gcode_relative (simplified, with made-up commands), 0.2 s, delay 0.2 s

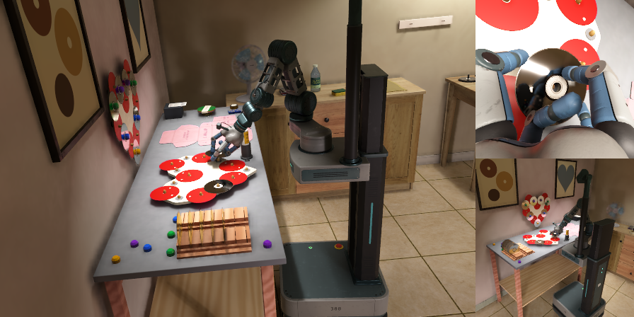R 501 -23 58, 66 -4 -75, -22 -96 -14, 112, tips 0 -64 157, 29 0 158, 0 67 157, 24 0 98. Base. Camera 240 1659 793, 9 -91 -41, -99 -6 -9

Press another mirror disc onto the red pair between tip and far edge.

G91 G1 X-0.4 Y-0.1 Z0.5 A0.0 B-0.1 C-0.1 S97.2
